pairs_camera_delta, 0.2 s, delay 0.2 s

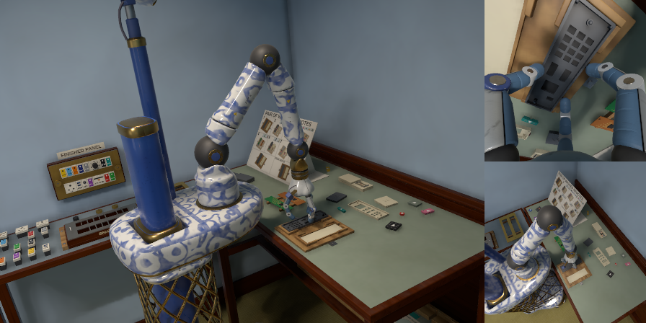R 224 194 1511, 13 93 33, -44 -24 86, 65, tips 0 -41 146, 35 20 147, -35 21 147. Base. Camera 760, -13 -93 -34

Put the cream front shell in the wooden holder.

position x=-3 y=-22 z=-8 grip=-1 thumb thumb_x=+0 thumb_y=+1 thumb_z=+0 index index_x=+0 index_y=+0 index_z=+0 middle middle_x=+0 middle_y=+0 middle_z=+0 | base forward=+0 left=+0 turn_left=+0.0
